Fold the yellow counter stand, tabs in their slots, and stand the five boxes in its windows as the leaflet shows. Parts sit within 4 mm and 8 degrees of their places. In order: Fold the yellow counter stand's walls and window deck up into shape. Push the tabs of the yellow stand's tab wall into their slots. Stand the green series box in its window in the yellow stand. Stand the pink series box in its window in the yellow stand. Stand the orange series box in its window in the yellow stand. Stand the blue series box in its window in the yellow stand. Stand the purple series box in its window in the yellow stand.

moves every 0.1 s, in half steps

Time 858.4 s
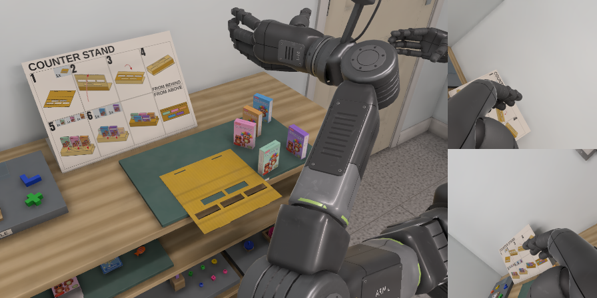C538 R610594465413500451452489587096t515488623i521606624m504606625r487607622l472604602e701667465 L519558411496498600600497504096t515512623i521394624m504394625r487393622l472396602e518602306

R501498499 L503498500
B499503500
B497511500
B495522501
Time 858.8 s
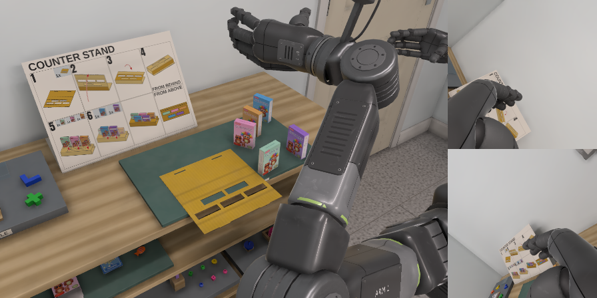C538 R609594464413500451452489587096t515488623i521606624m504606625r487607622l472604602e700667464 L518557411496498600600497504096t515512623i521394624m504394625r487393622l472396602e517602305

B492533502
B490542502
B488551502
R501498499 B486558502
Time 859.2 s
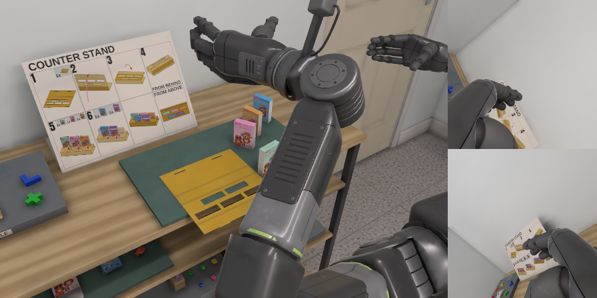C538 R592594453413500451451489586096t515488623i521606624m504606625r487607622l472604602e685667455 L501558398496498600600497504096t515512623i521394624m504394625r487393622l472396602e503602295

B485562502
B484564503
B485564503
L501498499 B485562503
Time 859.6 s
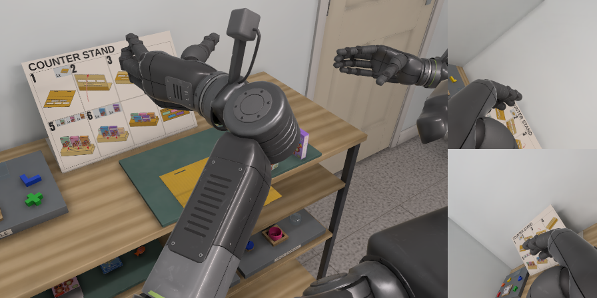C538 R568594436413500450450489586096t515488623i521606624m504606625r487607622l472604602e663667439 L478558381495498600600497505096t515512623i521394624m504394625r487393622l472396602e481602278

B486559502
B487554502
B489547502
B491538502
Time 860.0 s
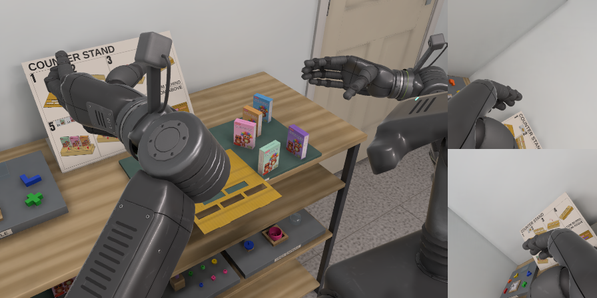C538 R549594423414500449450489586096t515488623i521606624m504606625r487607622l472604602e643667426 L459558367494497600600497506096t515512623i521394624m504394625r487393622l472396602e463602264

B493528501
B496516501
hold
hold
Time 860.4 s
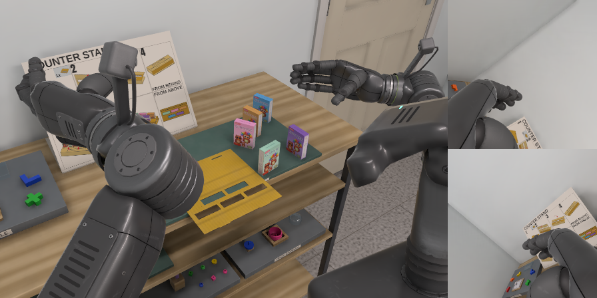C538 R545594419414500449450489586096t515488623i521606624m504606625r487607622l472604602e636667421 L455558363494497600600497506096t515512623i521394624m504394625r487393622l472396602e456601258

hold
hold
hold
hold
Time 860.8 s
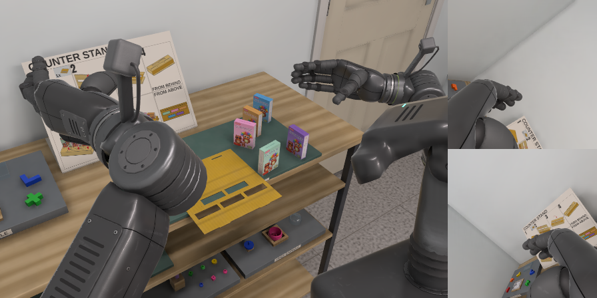C538 R545594419414500449450489586096t515488623i521606624m504606625r487607622l472604602e636667421 L455558363494498600600497506096t515512623i521394624m504394625r487393622l472396602e456602259

hold
hold
hold
Rm500497500
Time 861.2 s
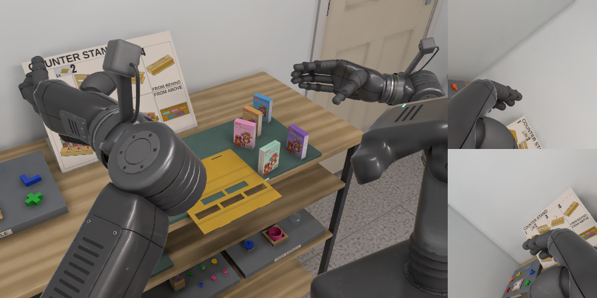C538 R545594419414500449450489586096t515488623i521606624m504606625r487607622l472604602e636667421 L455558363494498600600497506096t515512623i521394624m504394625r487393622l472396602e456602259

Ri498500500m500480498r500487501l500497502
Ri496500500m501453483r500460494l502476507
Ri495500500m502444459r502439468l506444494
Rm502460454r503448451l507439465
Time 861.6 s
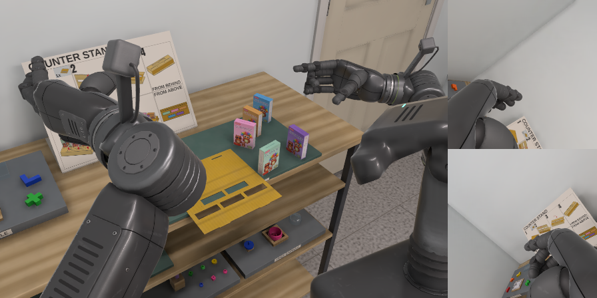C538 R545594419414500449450489586075t515488623i517605624m505551598r488553604l475562606e636667421 L455558363494498600600497506096t515512623i521394624m504394625r487393622l472396602e456602259

Ri498500500m502483466r502474452l505461454
Rr501495473l502489464
Rl500500487
Rm500500499r500500498l501500497
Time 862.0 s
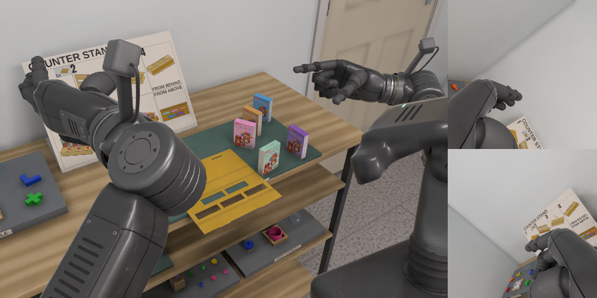C538 R545594419414500449450489586072t515488623i516605624m507543575r490540567l479538562e636667421 L455558363494498600600497506096t515512623i521394624m504394625r487393622l472396602e456602259

Rr500500499l501500498 Lt509495502i500496498m500499500
Lt540471500i501488494m500489498r500496499l500499499
Lt559440485i504472483m500473493r498485494l497496497
Lt549415465i505464474m500465486r497476489l493488491
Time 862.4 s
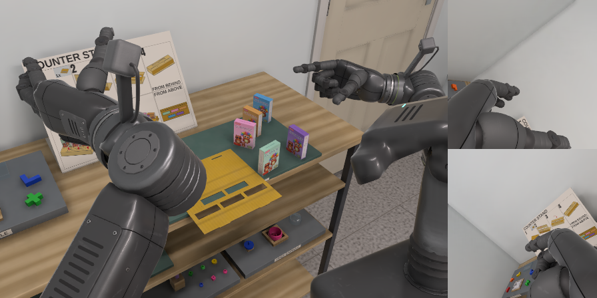C538 R545594419414500449450489586072t515488623i516605624m507543575r490540566l479538561e636667421 L455558363494498600600497506083t565474619i523378616m504375622r486384618l471396602e456602259

Rl500501499 Lt507411452i505471476m500470483r496473484l489482485
Lt483438464i503486486r497482487l491484485
Li501496495m501490491r498490491l494490488
Lt487491496i500497496m501494495r499493493l498497496
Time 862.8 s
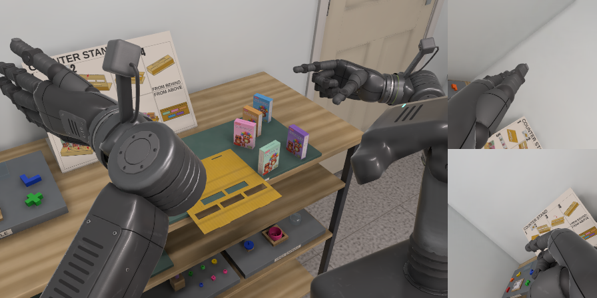C538 R545594419414500449450489586072t515488623i516605624m507543575r490540566l479539560e636667421 L455558363494498600600497506029t560399575i526360601m504350605r483361603l461379587e456602259

Lt494496499i500497496m500496496r499494493l499498497
L500498500501500499500m500498497
L494500497503500494500t498499500
L483502495508500485500t496499500m500499499
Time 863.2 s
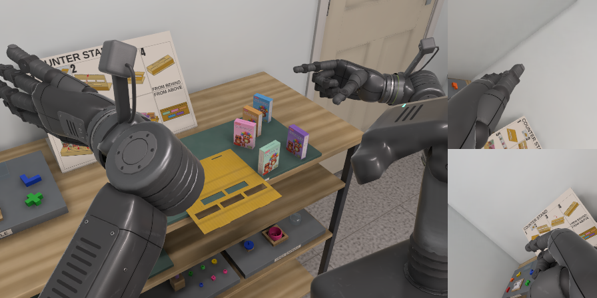C538 R545594419414500449450489586072t515488623i516605624m507543575r490540566l479539560e636667421 L454558363494497600600494506028t556396575i526359601m504347602r482356597l461379588e456602259

L470504494513498474500t495498500
L457508494518498462500t499500500e487520502
L447516493522498455500t502501500e485526505
L437522492528496445500e479536508
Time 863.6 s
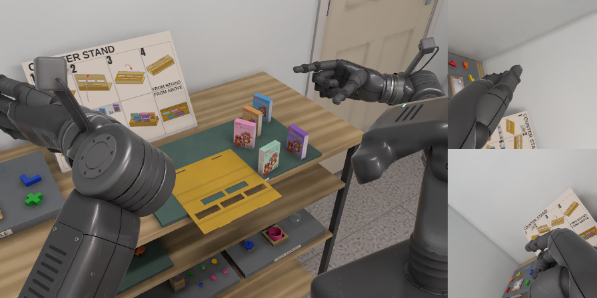C538 R545594419414500449450489586072t515488623i516605624m507543575r490540566l479539560e636667421 L444560362490485598594467504028t554396575i526359601m504347602r482355597l461379588e453607259

L429532495531494436500e474542514
L422540500533494428500e473544518
L417552503536494419500e470550524
L414566508537490412500e469554528
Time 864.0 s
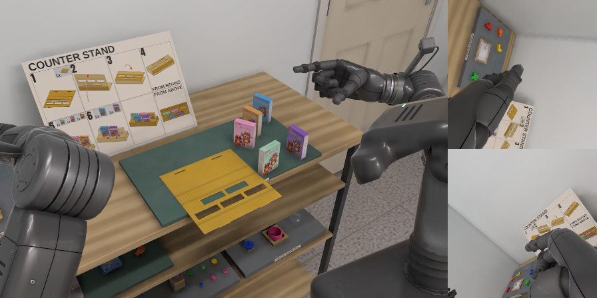C538 R545594419414500449450489586072t515488623i516605624m507543575r490540566l479539560e636667421 L427569362475472592565424494029t555396575i526359601m504347602r482355597l461379588e447616263

L419578515535488408500e470554533
L423590525535486402500e471556538
L434602534530484398500
L447610544527482395500e471554552
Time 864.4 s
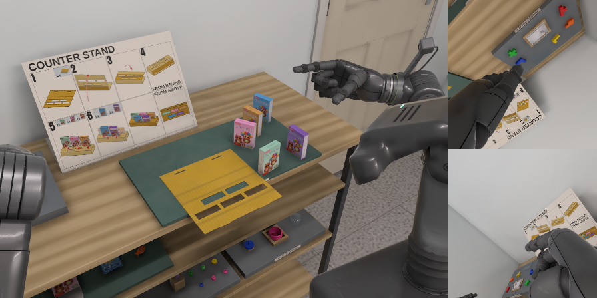C538 R545594419414500449450489586072t515488623i516605624m507543575r490540566l479539560e636667421 L411589367447479582503403477029t555396575i526359601m504347602r482355597l461379588e441627271

L463620553522478393500e472556561
L480622563518478394500e476554565
L501622571512476395500e481548569
L518622576503476395500e484548574
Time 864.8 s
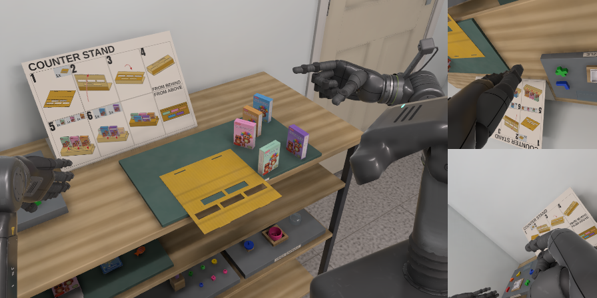C538 R545594419414500449450489586072t515488623i516605624m507543575r490540566l479539560e636667421 L407615380433517572442427463029t555396575i526359601m504347602r482355597l461379588e437638284

L535614580498474398500e487542583
L551604578490474404500e493536582
L563594576483474412500e497530581
L573584572479474416500e500524584
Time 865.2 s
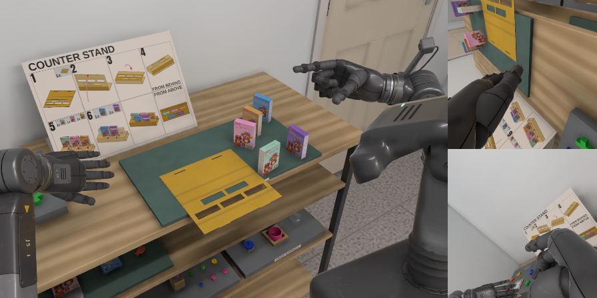C538 R545594419414500449450489586072t515488623i516605624m507543575r490540566l479539560e636667421 L417638396448563557416472454029t555396575i526359601m504347602r482355597l461379588e435646300

L578574568475476423500e504520579
L582560561471478433500e507514576
L583550554470478441500e508510572
L580542548468478449500e512508567
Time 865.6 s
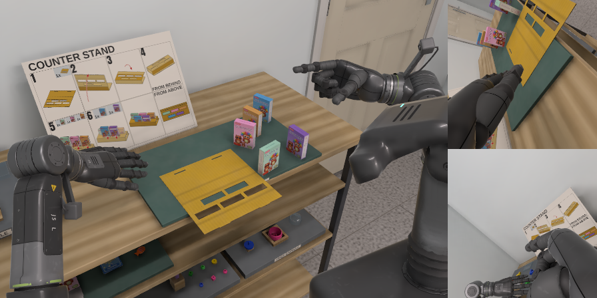C538 R545594420414500449450489586072t515488623i516605624m507543575r490540566l479539560e636667421 L434652407476591534418501443029t555396575i526359600m504347602r482355597l461379587e436649315

L573530542470482456500e513504560
L568522535471484463500e513500555
L561520528473484470500e512502546
L552514523478486477500e512500538
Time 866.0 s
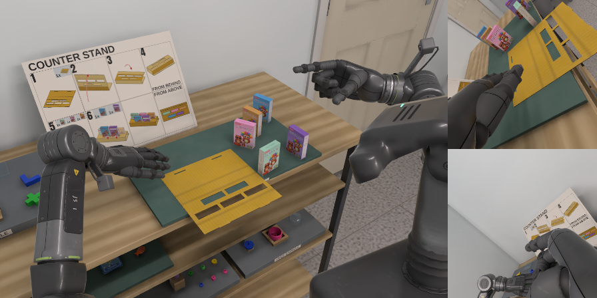C538 R545594420414500449450489586072t515488623i516605624m507543575r490540566l479539560e636667421 L448658413497599513426507433029t555396575i526359600m504347602r482355597l461379587e438649326

L542508516484490482500e510500531
L530506511487494488500e507500522
L519504506491496492500
L511500502
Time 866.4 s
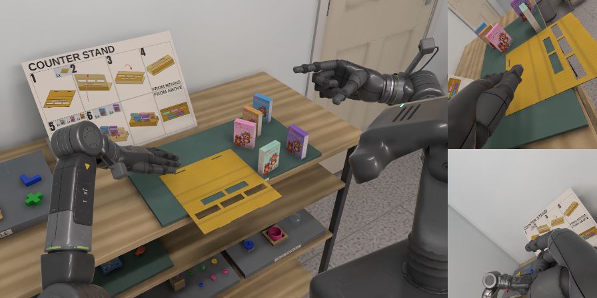C538 R545594420414500449450489586072t515488623i516605624m507543575r490540566l479539560e636667421 L454659415505600505430507429029t555396575i526359600m504347602r482355597l461378587e440649331

hold
hold
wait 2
Ll500500499
hold
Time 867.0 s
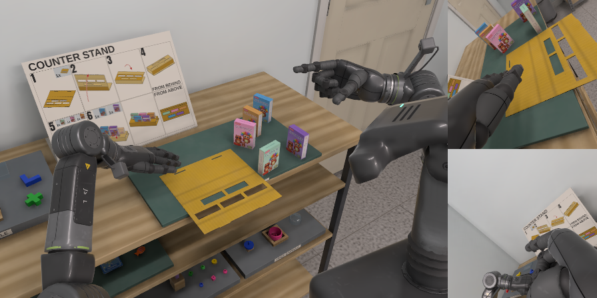C538 R545594420414500449450489586072t515488623i516605624m507543575r490540566l479539560e636667421 L454659415505600505430507429029t555396575i526359600m504347602r482355597l461379587e440649331

L501496499
L503496497l500500499
hold
hold
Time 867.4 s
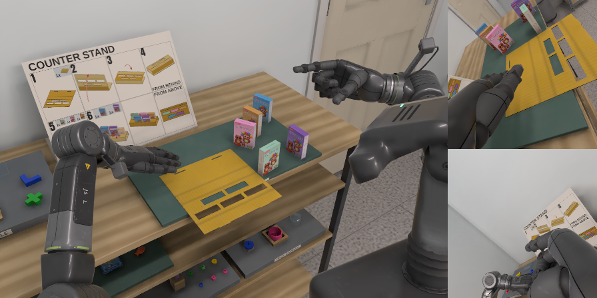C538 R545594420414500449450489586072t515488623i516605624m507543575r490540566l479539560e636667421 L454659415505600505430507429029t555396575i526359600m504347602r482355597l461382591e440649331

R497500497500502500500 Ll499496495
R477518490495508493500 L501502499
R451536483489516488500 L501506499
R431552472485522484500 L501510499
